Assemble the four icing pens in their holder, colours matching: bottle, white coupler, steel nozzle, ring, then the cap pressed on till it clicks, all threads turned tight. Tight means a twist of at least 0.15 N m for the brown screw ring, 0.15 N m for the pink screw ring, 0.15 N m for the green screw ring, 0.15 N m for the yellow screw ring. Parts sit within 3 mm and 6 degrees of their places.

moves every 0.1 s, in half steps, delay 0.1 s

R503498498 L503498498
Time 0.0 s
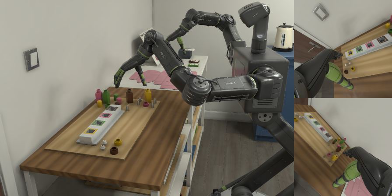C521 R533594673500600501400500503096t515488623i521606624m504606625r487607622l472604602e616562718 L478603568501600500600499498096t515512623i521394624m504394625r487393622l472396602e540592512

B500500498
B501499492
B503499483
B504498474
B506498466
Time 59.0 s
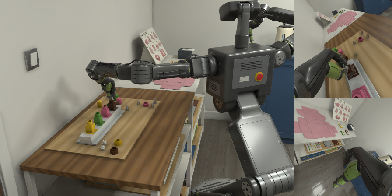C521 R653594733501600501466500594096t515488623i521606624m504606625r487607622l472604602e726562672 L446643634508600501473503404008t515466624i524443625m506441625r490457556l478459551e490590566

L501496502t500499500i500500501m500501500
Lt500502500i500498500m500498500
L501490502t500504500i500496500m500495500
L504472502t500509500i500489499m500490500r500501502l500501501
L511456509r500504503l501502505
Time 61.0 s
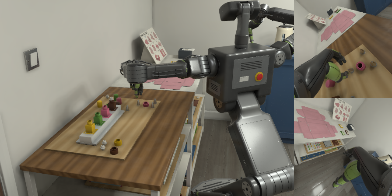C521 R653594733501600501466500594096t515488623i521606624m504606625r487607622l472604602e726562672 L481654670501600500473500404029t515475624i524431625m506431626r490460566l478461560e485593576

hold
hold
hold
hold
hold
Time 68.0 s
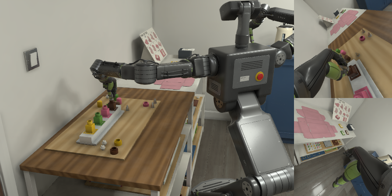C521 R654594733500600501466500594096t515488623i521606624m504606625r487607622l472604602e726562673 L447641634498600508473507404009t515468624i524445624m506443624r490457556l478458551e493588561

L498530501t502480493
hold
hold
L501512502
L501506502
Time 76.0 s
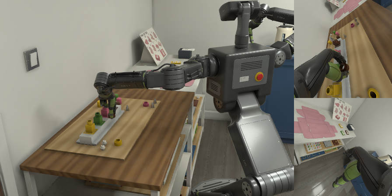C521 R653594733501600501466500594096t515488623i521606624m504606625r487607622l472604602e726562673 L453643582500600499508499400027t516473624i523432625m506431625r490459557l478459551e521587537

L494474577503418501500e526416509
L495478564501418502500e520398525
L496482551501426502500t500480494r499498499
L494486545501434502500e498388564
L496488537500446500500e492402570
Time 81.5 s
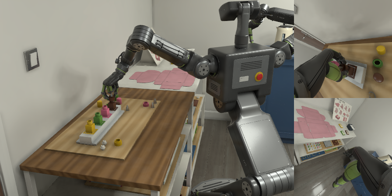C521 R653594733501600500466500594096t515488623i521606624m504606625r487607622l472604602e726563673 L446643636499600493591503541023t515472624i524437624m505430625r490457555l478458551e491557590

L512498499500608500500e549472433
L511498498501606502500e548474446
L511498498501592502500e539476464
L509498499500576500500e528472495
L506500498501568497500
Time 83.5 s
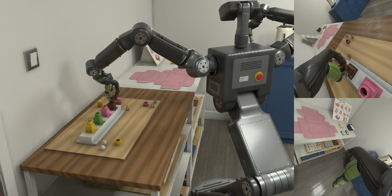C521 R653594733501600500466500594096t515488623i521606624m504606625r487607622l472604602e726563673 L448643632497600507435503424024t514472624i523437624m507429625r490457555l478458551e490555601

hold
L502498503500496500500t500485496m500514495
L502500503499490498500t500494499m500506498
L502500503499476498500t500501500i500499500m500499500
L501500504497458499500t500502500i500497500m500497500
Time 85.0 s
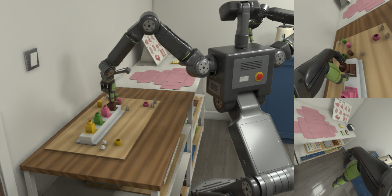C521 R653594733501600501466500594096t515488623i521606624m504606625r487607622l472604602e726562673 L447643634500600501516500401044t514483624i523424625m506424625r490459564l478461558e500543601

L498498504500506500500m500512500r500501501
L497498502500508500500t500499500i500501500m500501500
L497498502500510500500t500492498i500500499m500503498r500500498l500500499
L498498501500520500500t501483495i499504498m500506496r500500497l501500497
L500498500500536500500t501480494i499508498m500509496
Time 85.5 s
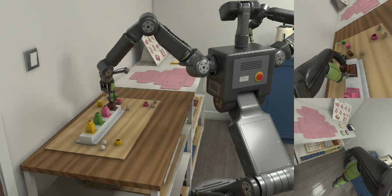C521 R653594733501600501466500594096t515488623i521606624m504606625r487607622l472604602e726562673 L447643634500600500509500400029t516475624i524432625m506431626r490460565l478461559e499544602

L501498502500562500500t500482495i499508498r500500497l501499497
L501498502501580502500t500482495i499510498m500512496r500500497l501499497
L500498500501578502500
L500498500500564500500r500500497l500500498e473538518
L503498501500536500500t500484496i499507498m500510497l500500498
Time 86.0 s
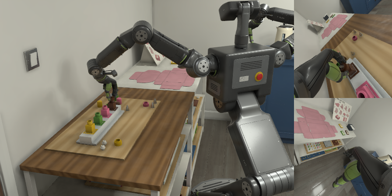C521 R653594733501600501466500594096t515488623i521606624m504606625r487607622l472604602e726562673 L446643634500600500450500413026t516474624i524433625m506431625r490460561l479460554e492553603

L503498501500512500500t499488497i499505499m500508498r500499497l500500498
Lt499487497l500499498
Lm500508497r500499498
Lt500490498i499504499m500506498
L501498502500496500500t500497499i500501499m500502499r500500501l500500501
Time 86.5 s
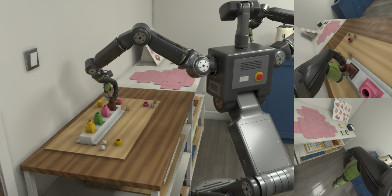C521 R653594733501600501466500594096t515488623i521606624m504606625r487607622l472604602e726562673 L447643634500600500441500419027t515474624i524433625m506431625r490459557l478459551e490556605

L501498502500490500500t500501500i500499500m500499500l500501501
L501498502500476500500t500503500i500497500m500497500
L501498502500458500500t500504500i500495500m500495500
L501498502500430500500t500507500i500491500m500493500r500500502l500500502
L503498501500408500500i500493500m500495500r500500504l501500503e540446492
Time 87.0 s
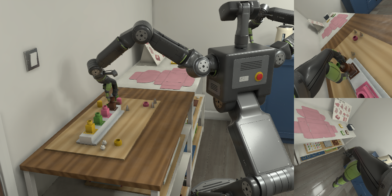C521 R653594733501600500466500594096t515488623i521606624m504606625r487607622l472604602e726562673 L446643635500600500463500407036t515479624i524429625m506427626r490459558l478460552e492553603

L502496499500408500500t500503500i500496500
L502496499497426499500l501502503
L502498499497458499500r500500502l501501503
Lr500500502
Lr500500502
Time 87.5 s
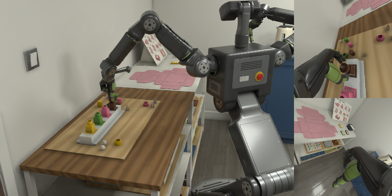C521 R653594733501600500466500594096t515488623i521606624m504606625r487607622l472604602e726562673 L447643634500600500525500403044t515483624i524423625m506423626r490459563l479462557e500542602

Lr500500502l500500501
Lt500494500i500505500m500506499l500500502
L501498502501502502500t500488500i500511500m500512499
L501498502501506502500i500511500m500512500
L500500500500508500500t499500500i500499500m500499500
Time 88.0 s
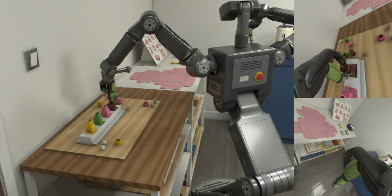C521 R653594733501600500466500594096t515488623i521606624m504606625r487607622l472604602e726562673 L447643634500600500524500403030t515476624i524431625m506431625r490459565l479461560e500542602

L500500500500512500500t500493498i499500499m500501498r500500499l500499499
L500500500500522500500t501484495i499504498m500505497r500500497l500500497
L501498502500536500500t502481494i499509498m500509497l501500497
L501498502500560500500t501483495r500500497l501500497
L501498502500580500500t501483495i499510498m500510497r500500497l501499497
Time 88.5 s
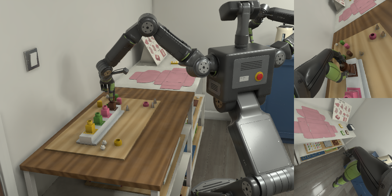C521 R653594733501600501466500594096t515488623i521606624m504606625r487607622l472604602e726562673 L447643634500600500501500400027t516473623i524431625m506431624r490459563l479461557e498545601

L500498500500578500500e466546513
L500498500500562500500m500510497r500500497l500500498
L502498499500536500500t500486497i499508499m500508498l500500498
L503498501500512500500t500489498i499506499m500507499r500499497l500500498
L503498501l500499498
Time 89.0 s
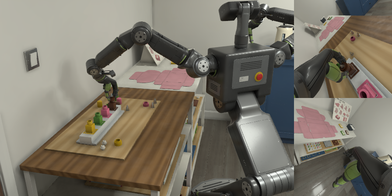C521 R653594733501600500466500594096t515488623i521606624m504606625r487607622l472604602e726563673 L446643634500600500449500414027t516474624i524432625m506431625r491459559l479460553e491554604

Lm500506498r499499498
Lt500487497i499505499r499499498l500499499
hold
hold
Lr500499499l500499499
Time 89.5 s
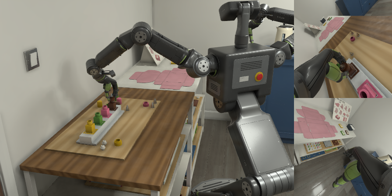C521 R653594733501600501466500594096t515488623i521606624m504606625r487607622l472604602e726563673 L446643634500600500449500414027t515474624i524432625m506432625r490458556l479459551e491554604

L503500501
hold
Lt500486496
Lt501484495i499507498m500507497
Lt500492498i500503499m500504499
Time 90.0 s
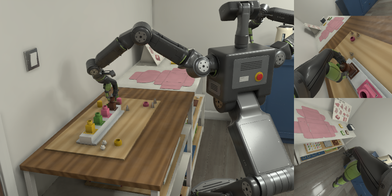C521 R653594733501600501466500594096t515488623i521606624m504606625r487607622l472604602e726563673 L447643634500600500449500414027t515474624i524432625m506432625r490457555l478458550e491554604

L500500500500496500500t500501500i500500501m500501500
L500500500500484500500t500502500i500498500m500498500
L501500502500468500500t500504500i500496500m500496500
L501498502500444500500t501506500i500492499m500492500r500501502l500501501
L501496502500416500500t500506500i500494500r500502506l501502505e536450493
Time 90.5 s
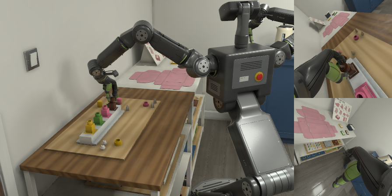C521 R653594733501600500466500594096t515488623i521606624m504606625r487607622l472604602e726563673 L446644634500600500465500406034t515478624i524429625m506429625r490457555l478458550e492553603

L503496501500406500500r500501504l500501504
L502496499498416501500r500503504l501502504
L502498499498442501500r500501505l500501504
L500498500500472500500l501501504
Ll500499503
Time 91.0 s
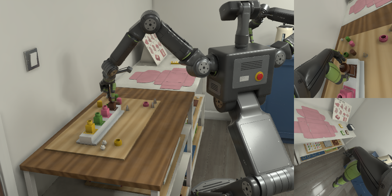C521 R653594733501600500466500594096t515488623i521606624m504606625r487607622l472604602e726562673 L447643634500600500532500405044t515483624i524424625m506423625r490461563l478461557e501542601

Lr500500502l501500502
hold
Lr500500501
hold
L501498502
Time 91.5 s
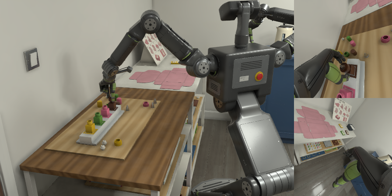C521 R653594733501600500466500594096t515488623i521606624m504606625r487607622l472604602e726562673 L446643634500600501533500406044t515483624i524424625m506423625r490460566l479461560e501541600

hold
hold
hold
L500498500500504500500t500488500i500511500m500511500
L500496500500506500500
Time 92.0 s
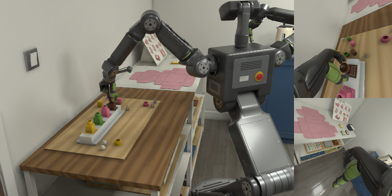C521 R653594733501600501466500594096t515488623i521606624m504606625r487607622l472604602e726562673 L446643634500600500533500405044t515483624i524424625m506424625r490460566l479461560e501541601

L501498502500508500500t500489500i500511500m500511500
L501498502500510500500t500501500i500501500m500499500
L501498502500520500500t501493498i499503499m500502499r500500499l500500499
L501500502500536500500t502483496i498507498m500505498r500500497l500500497
L501500502500562500500t502478494i498510497m500509497e474530508
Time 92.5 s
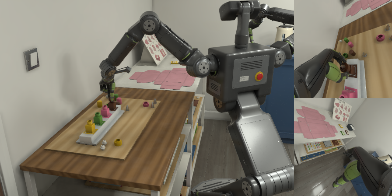C521 R653594733501600501466500594096t515488623i521606624m504606625r487607622l472604602e726562673 L446643634500600500520500402029t515476624i524432626m506432625r490460565l479461559e500542601

L500500500500580500500i499511497r500500497l501500497
L502500499500578500500t501479494i499513497m500510497r500500497l501499497
L502498499500564500500
L502498499500536500500r500500497l500500498
Li498512497r500500497l500500498
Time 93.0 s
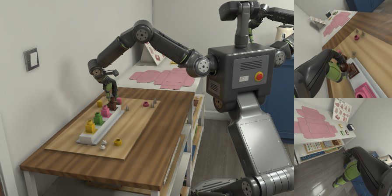C521 R653594733501600501466500594096t515488623i521606624m504606625r487607622l472604602e726562673 L446643634500600500458500409027t515475624i524433626m507433625r490460561l479460555e492552602

hold
L503498501500500500500
Lt501484496i499509498m499507498r500499499l500499499
L501498502500498500500t500494499i500503499m500502499r500499500l500499500
L501498502500492500500t500501500i500499500m500499500r500500501l500500501
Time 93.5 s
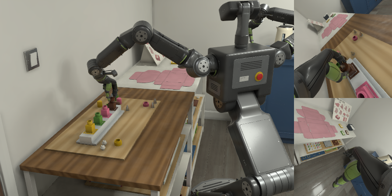C521 R653594733501600501466500594096t515488623i521606624m504606625r487607622l472604602e726562673 L447643634501600500457500410027t515475624i524433626m506433625r490460558l479460553e491553602

L500498500500476500500t500503500i500497500m501497500l500501501
L501498502500456500500t500505500i500495500m500495500e519474499
L501498502500428500500t501508500i500491500m500491500r500500502l500500502
L501498502498408501500t501506500i500493500m500493500r500500504l500500502
L503496501498410501500t500502500i500497500m500496500
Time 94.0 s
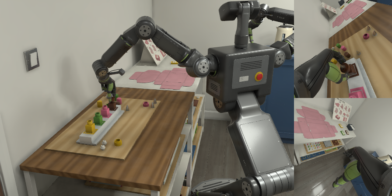C521 R653594733501600500466500594096t515488623i521606624m504606625r487607622l472604602e726562673 L446643635501600500498500400042t515483624i524425626m507425625r491460560l478460554e495548602

L503496498500426500500t500499500l500500502e533464499
L502498499500458500500r500500502
Lr500500502
Ll500500502
Lr499499502l501501503
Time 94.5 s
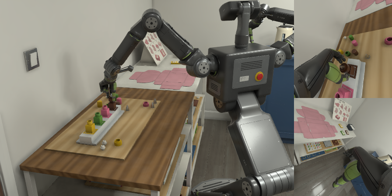C521 R653594733501600500466500594096t515488623i521606624m504606625r487607622l472604602e726562673 L447643634500600500541500409044t515483624i524424626m507423625r491460564l478460557e502540601

Lt500494500i500507500m500506500
L500498500500502500500t500488500i500513500m500512500r500500501
L500498500500506500500t500488500m500512500
L500500500500508500500t500496500m500505500
L500500500500512500500t500495499i499503499m499501499
